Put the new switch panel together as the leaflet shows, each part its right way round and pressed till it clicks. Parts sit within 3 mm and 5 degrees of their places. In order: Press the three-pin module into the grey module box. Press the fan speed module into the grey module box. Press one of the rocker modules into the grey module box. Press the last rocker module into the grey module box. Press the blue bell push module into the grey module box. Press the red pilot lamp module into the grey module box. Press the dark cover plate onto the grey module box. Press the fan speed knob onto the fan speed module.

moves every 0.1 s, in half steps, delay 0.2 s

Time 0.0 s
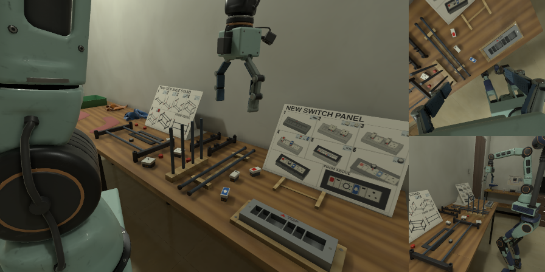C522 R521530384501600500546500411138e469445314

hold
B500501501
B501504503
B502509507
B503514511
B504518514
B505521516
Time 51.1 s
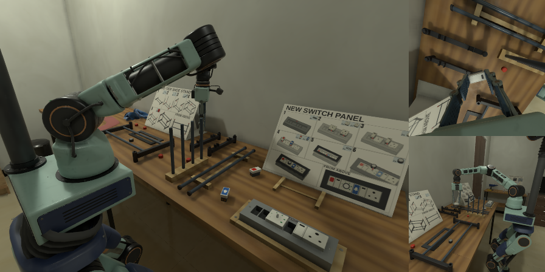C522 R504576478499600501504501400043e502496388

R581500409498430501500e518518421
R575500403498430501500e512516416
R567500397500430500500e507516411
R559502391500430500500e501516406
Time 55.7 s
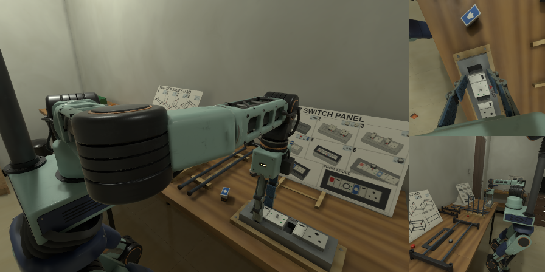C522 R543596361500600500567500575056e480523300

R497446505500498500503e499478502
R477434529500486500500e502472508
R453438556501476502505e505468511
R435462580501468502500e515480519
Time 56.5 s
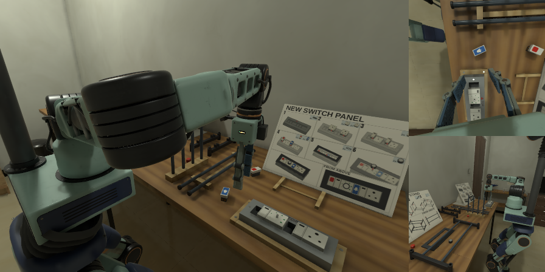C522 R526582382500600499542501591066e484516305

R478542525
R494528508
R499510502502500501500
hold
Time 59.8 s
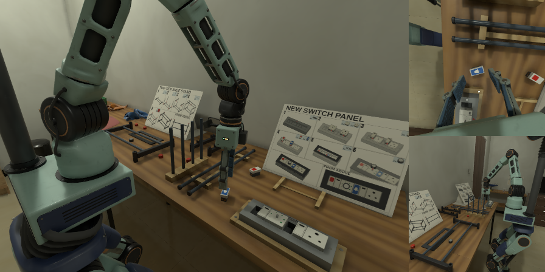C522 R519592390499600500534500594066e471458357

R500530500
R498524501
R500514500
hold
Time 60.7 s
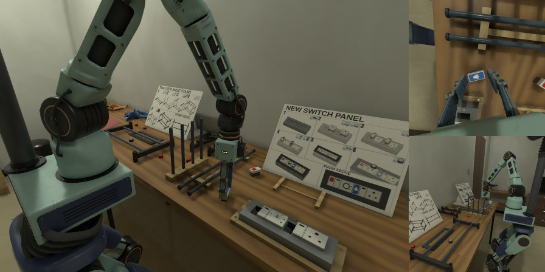C522 R519601390500600500533500594057e475461358

hold
hold
hold
R500484500
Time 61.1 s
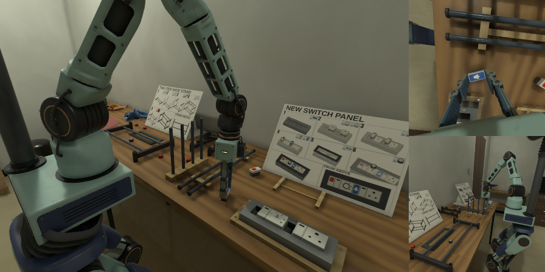C522 R519601390500600500533500594043e475461358

R500456500
R501436496500516500500
R508432492500542500500
R517440485501566502500
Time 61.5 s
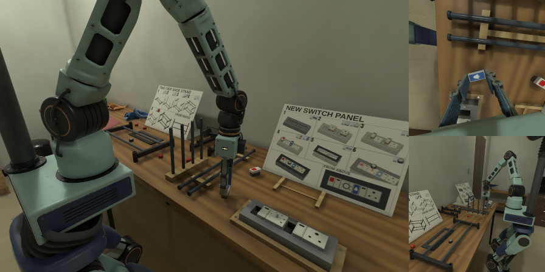C522 R519593390500600500537500593043e469457358

R521454478501580502500
R524466473500584500500
R528472472500586500500
R529478469498586501500
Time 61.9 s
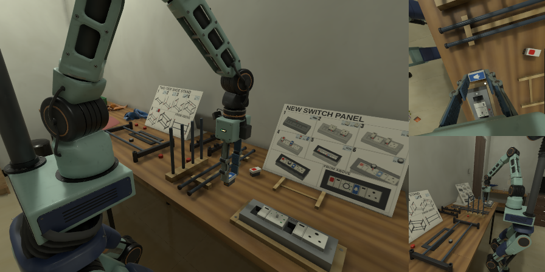C522 R524582385500600501582500558043e462453360

R534482466498588501500
R534486464500586500500
R534490464500588500500
R533494462498588501500
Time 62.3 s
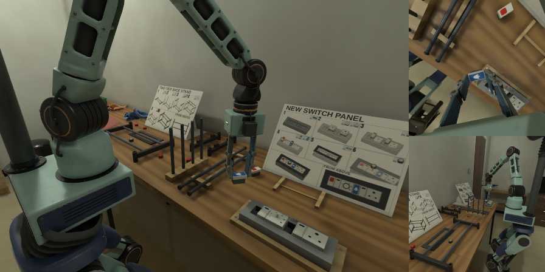C522 R531577378500600501600500495043e463453362

R534496464498586501500
R534496464500586500500
R534498464499586498500
R534500464498586499500
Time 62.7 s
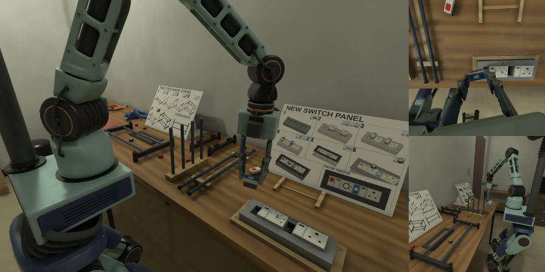C522 R538576369499600501575501434043e466455363

R534500464498586501500
R534502464500586500500
R535504461500588500500
R533504462500588500500
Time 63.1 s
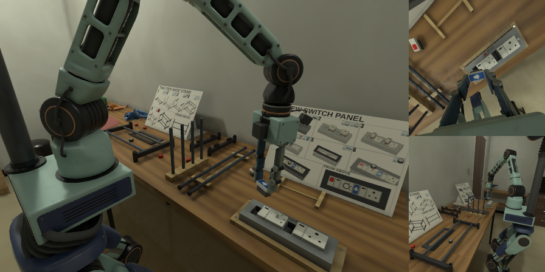C522 R544576362500600500527500404043e471458364

R532506464499586498500e527518499
R534514464498584499500
R538526458498578501500
R530538467500556500500
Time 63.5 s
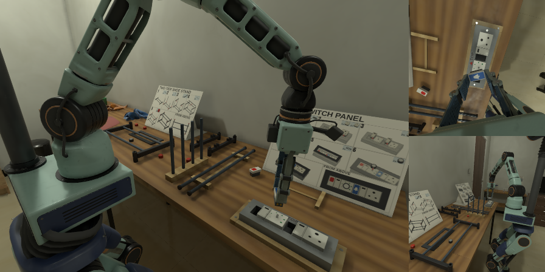C522 R552578354500600500461500408043e478463364

R516548481499526498500
R505540495
R500520500499500498500
hold
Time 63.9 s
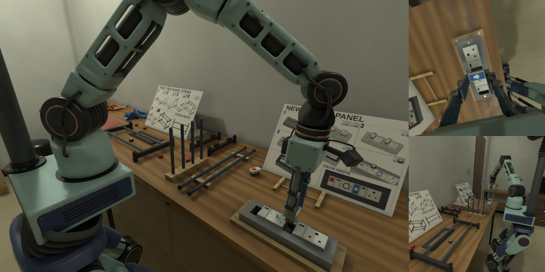C522 R557587348500600500433500426043e485469364

hold
hold
hold
R498502501500496500500
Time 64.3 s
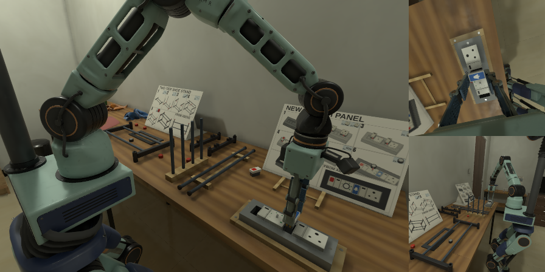C522 R557588348500600500433500426043e485469364

R498506501
R499512498500498500500
R499518498
R500524500
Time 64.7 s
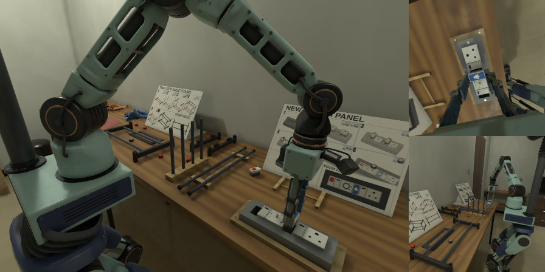C522 R556589348500600500435500424043e485469364

R500526500
R498526501
R500526500
R500520500
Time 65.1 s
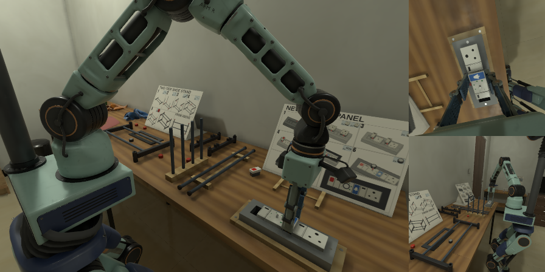C522 R556594348501600500435500424043e487471363

R500520500
R500522500
hold
R500518500
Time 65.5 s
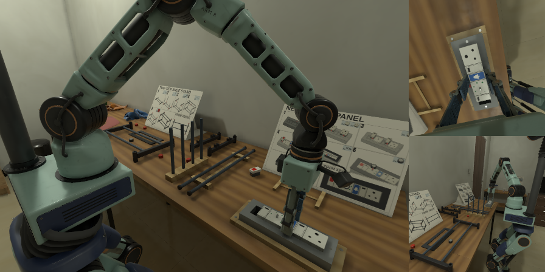C522 R556596348501600500435500424043e488472364

R499520498
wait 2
R500510500
R500500500501500502513
R500498500
hold
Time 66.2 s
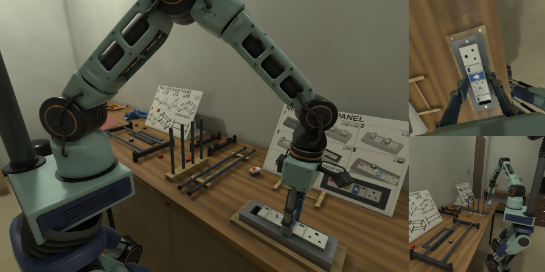C522 R556596348501600500435500424043e488472364

hold
R500494500
R500472500
R500448506
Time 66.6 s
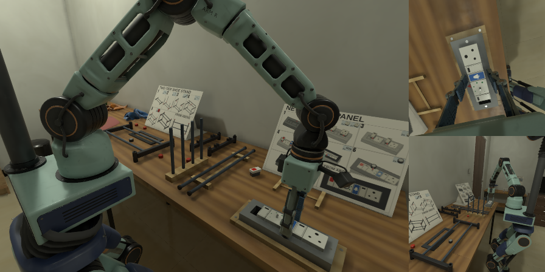C522 R556595348500600500435500424056e488472364

R498438540500506500500
R498444577500512500503
R495462605501516502500
R495482618501518502505
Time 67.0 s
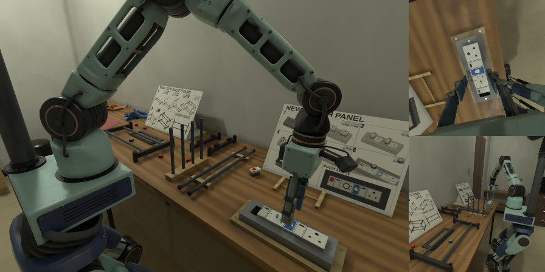C522 R556583357501600500431501427057e482466368

R498494621501520502500
R496498621501520502500
R495502619500520500500
R496506621500520500504
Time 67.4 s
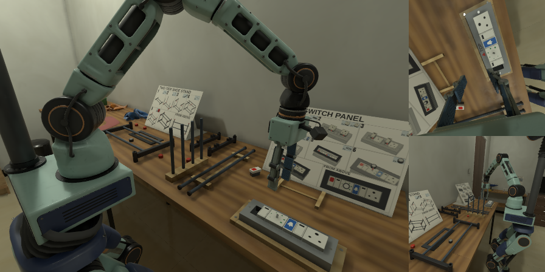C522 R555580383499600500421500438062e480465381

R496508623500520500500
R497512619501520502500
R498520613501516502500
R497528604502512499500
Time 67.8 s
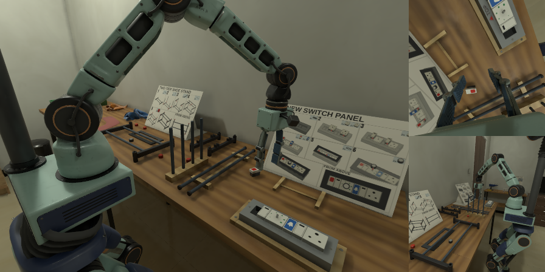C522 R555582410499600500413499451066e480469394

R497536571
R497536534502502499500
R501522512
hold
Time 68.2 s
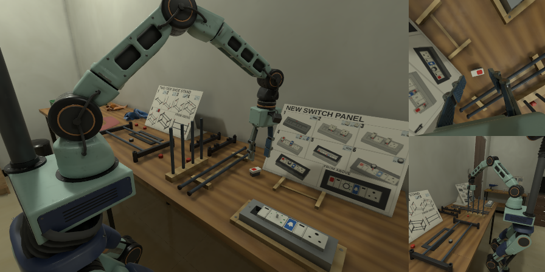C522 R554589426499600500410499456066e482475402

R500500500
hold
hold
hold
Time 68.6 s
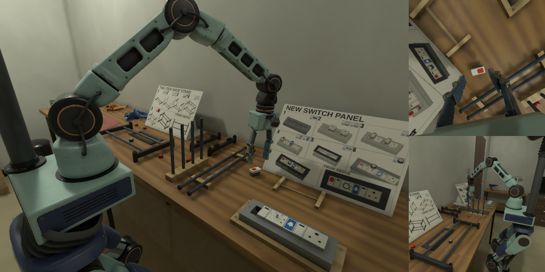C522 R554590427499600501410499456066e482476403

R499516496499500498494
R496532495498500499492
R496540495498500499500
R497540497
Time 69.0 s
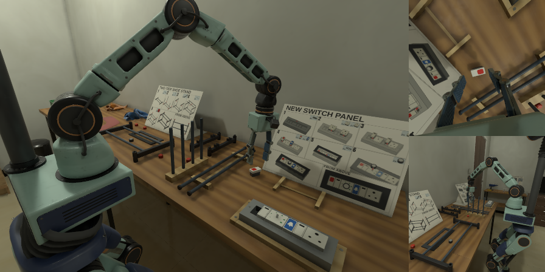C522 R554594426500600500410500456066e483477403

R497536497
R500526500
R500516500
hold
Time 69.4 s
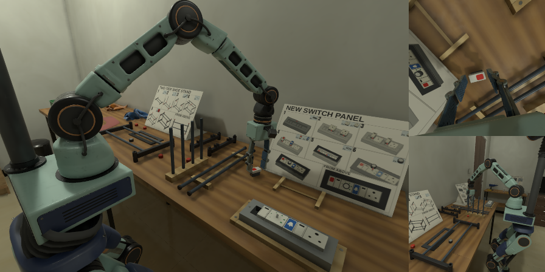C522 R553601425500600500410500456058e485480404

hold
hold
R500498500500500500475
hold
R500500500
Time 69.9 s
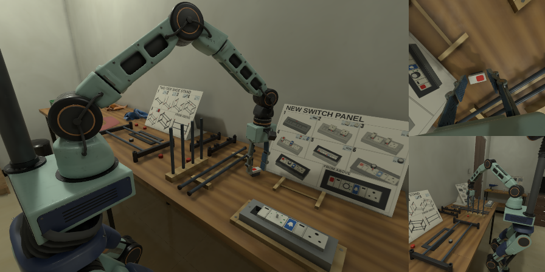C522 R553602425500600500410500456058e485480404

hold
hold
hold
R500486500
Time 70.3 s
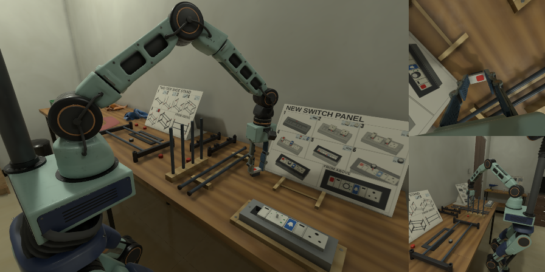C522 R553602425500600500410500456043e485480404

R500456500
R498434494500486500500e481466476
R496426485500458500500
R493434473500434500500
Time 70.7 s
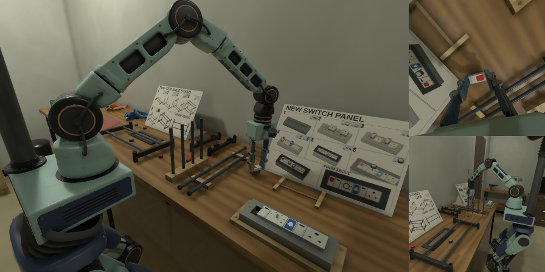C522 R553594425501600500412500453043e482475402

R491450465501420502500
R489464459501414502500
R490474455500414500500
R489478451500412500500
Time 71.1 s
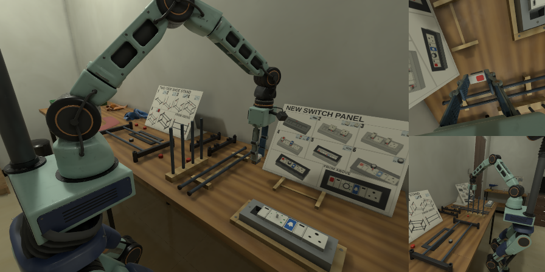C522 R551582418500600500452500412043e479468392

R486484448498412501500
R486488448498412501500
R486490448501412502500
R488494447501414502500
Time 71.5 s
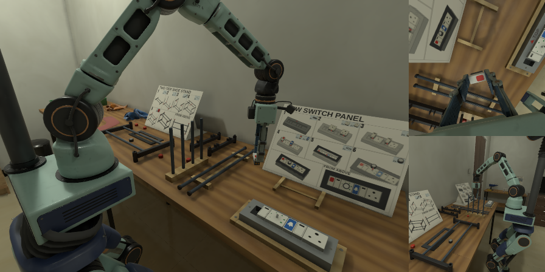C522 R549578407501600500517500401043e476463382

R487496445500412500500
R485498446500412500500
R486498448500412500500
R485500446498412501500e491494453
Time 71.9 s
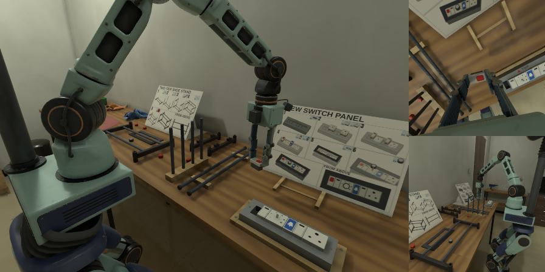C522 R546577396501600500568500427043e474460373

R487502445498412501500e491494453
R487502445501414502500
R488504447501412502500
R486506448500412500500
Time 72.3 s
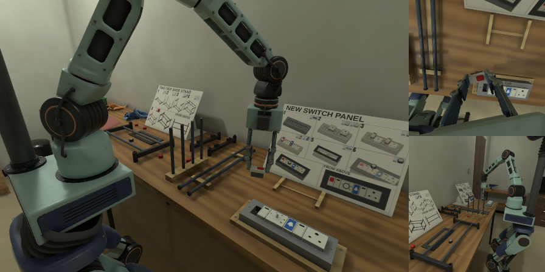C522 R543577383500600500600500493043e472458363

R486508448500412500500
R485516444500416500500
R486526442500424500500
R489538453500444500500
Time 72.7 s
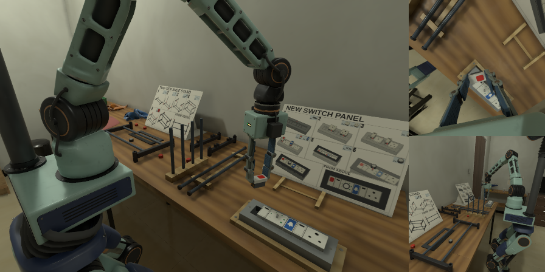C522 R539579371500600500583500556043e469458354

R493548473500474500500
R498542492
R500518500
hold
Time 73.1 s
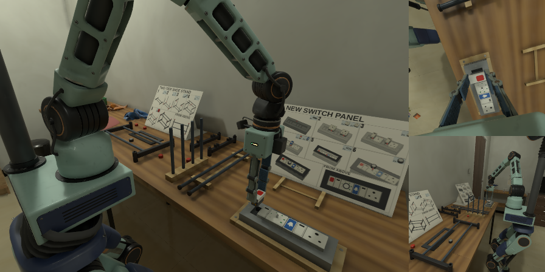C522 R538587364500600500566500575043e472461348

hold
hold
R500504500500498500500
R502510501
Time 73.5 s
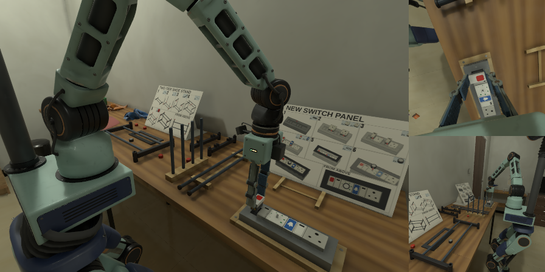C522 R538588365500600500566500575043e472461349

R503518503
R502522501
R500524500
R498526501
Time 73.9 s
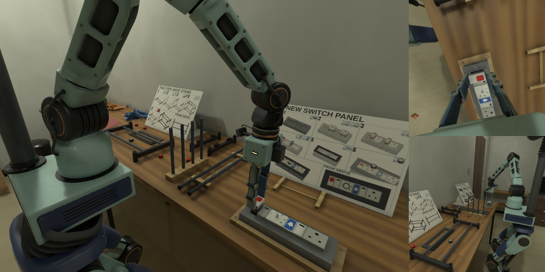C522 R538592365500600500565500576043e475463348

R500524500
R500520500
R500518500
R500518500
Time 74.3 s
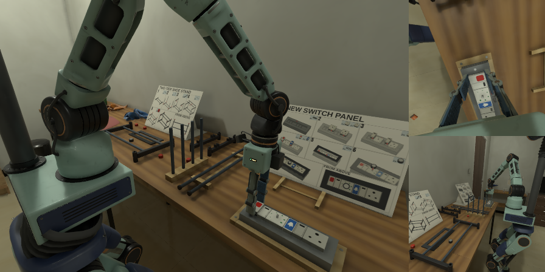C522 R538595365501600500565500576043e477464348

R500514500
R500516500
R500518500
hold
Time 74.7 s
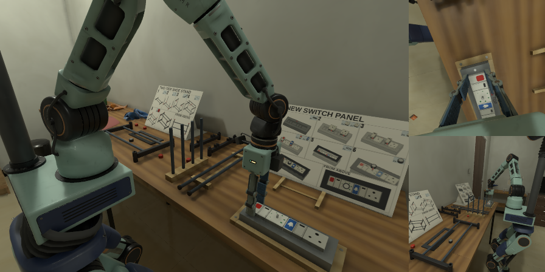C522 R538596365501600500565500576043e477465348

hold
R500508500
R500500500500500500513
R500498500
hold
R500498500
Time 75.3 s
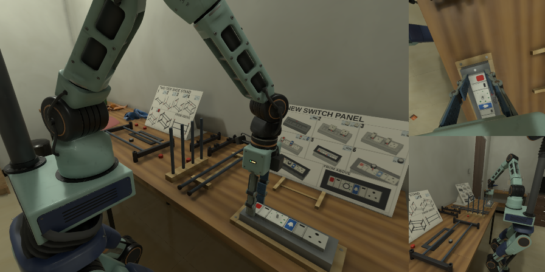C522 R538596365501600500565500576055e476464348

R500494500
R500470500
R499442504
R493420529500502500500
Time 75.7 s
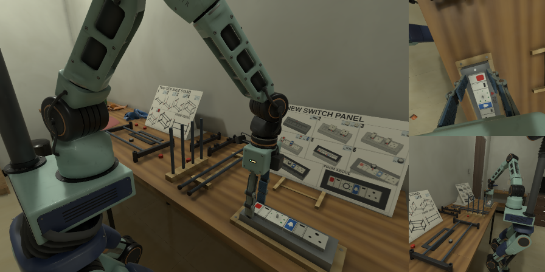C522 R538595365501600500565500576057e475463349

R491414558501506502503
R494434591501514502500
R498462615501520502504
R501484626498524501500
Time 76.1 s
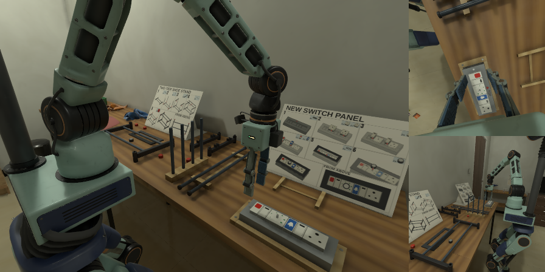C522 R537578374501600500568499573060e467456355

R502494628498526501503
R502500628501528502500
R499504627502528499503
R491506627502526499500
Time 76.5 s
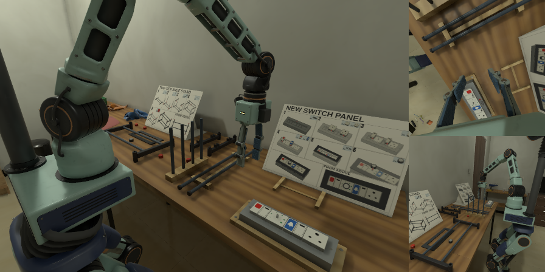C522 R537574405500600499582501557066e472458368

R485504626502526499503
R478504626502526499500
R472504624500528500503
R463504622500528500500
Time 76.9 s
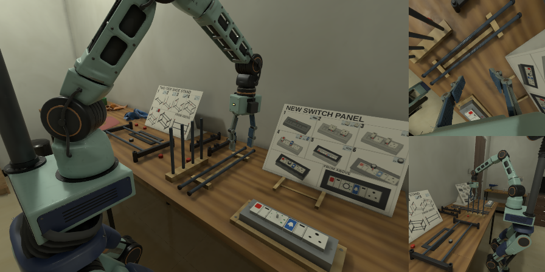C522 R534575433500600499592500539072e476463382

R455504618502526499500
R449504616501526498503
R442504613499526498506
R434504607500528500500
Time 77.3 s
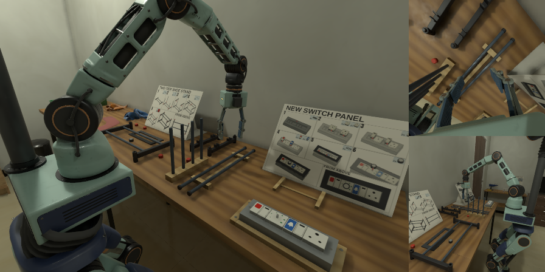C522 R525576459500600499598500519078e476467397

R427504603502528499503e482518557
R421502596502526499500
R412504595502526499500
R408504587502526499503
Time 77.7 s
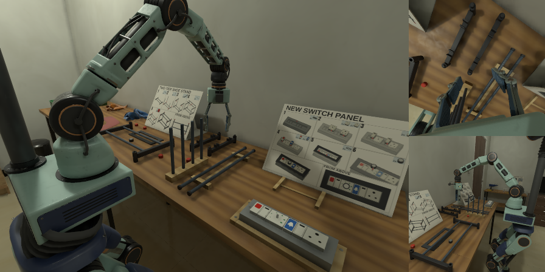C522 R509577482500600499600500498085e472471411

R402504581500528500506
R397504570500528500500
R389504564502526499503
R387504556502526499500
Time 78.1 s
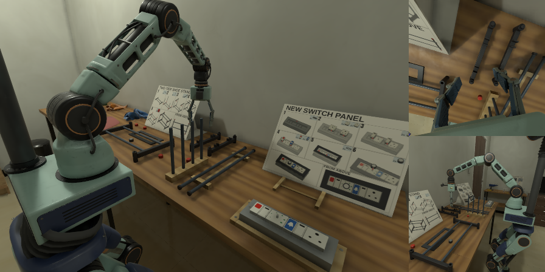C522 R487578500500600499597500477091e462474423

R383504549500526500500
R381506536500526500503
R377506529501528502506
R376506524502528501500
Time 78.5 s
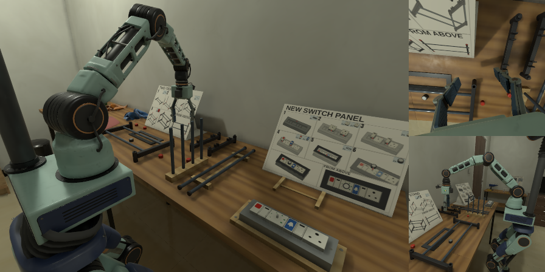C522 R461579511500600499591499458097e450475431

R377506519502526499500
R375510522500524500500
R377516527500522500503
R394528544500516500500
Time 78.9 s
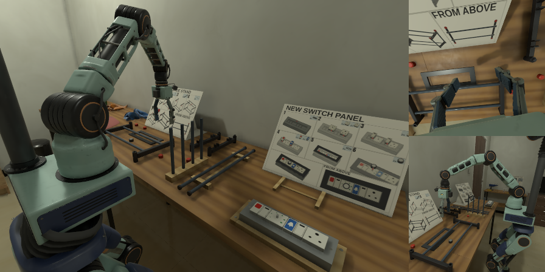C522 R437580516500600500582500442100e436475436

R409536556501510502500
R444544544
R474542526
R492524510
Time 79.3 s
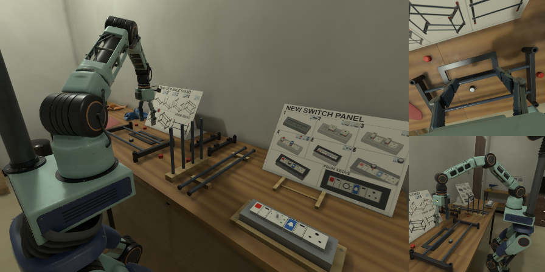C522 R415587525500600499575500434103e426486445

R499508504
hold
hold
hold
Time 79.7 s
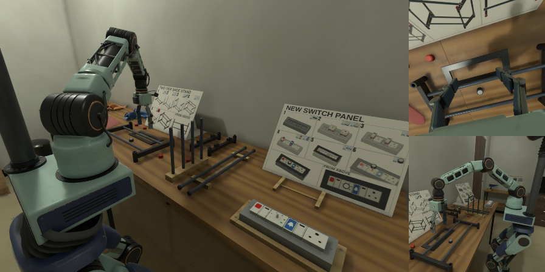C522 R413591527500600500575500434103e426488447

R510522491
R519546485
R522560484e518510504
R517560485501498498500e516514506
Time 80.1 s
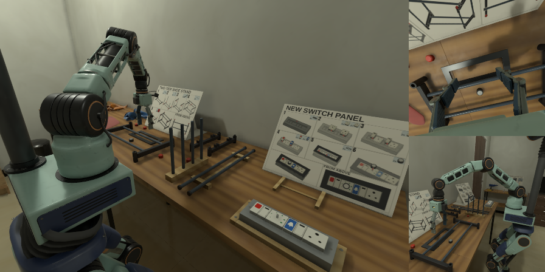C522 R415595526500600500575500434103e427489447

R510552491e508516508
R501538498e500516508
R500522500e500510506
Re501502502
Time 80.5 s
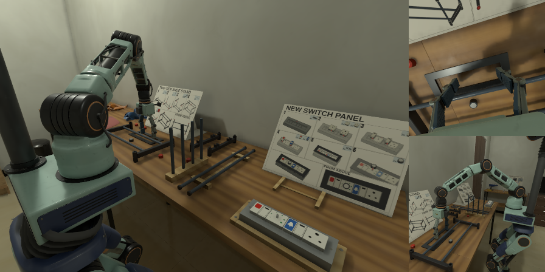C522 R418607524500600500576500434103e429492449

hold
hold
R516500504
R533500508
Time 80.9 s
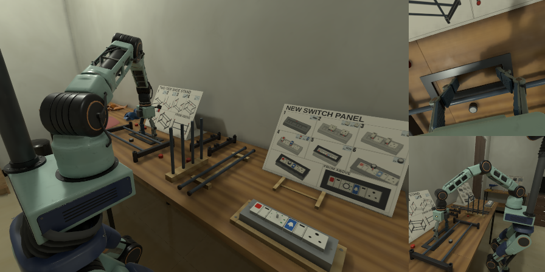C522 R418608524501600500576500434103e429493449

R542500509
R541500512
R538502517
R535502522
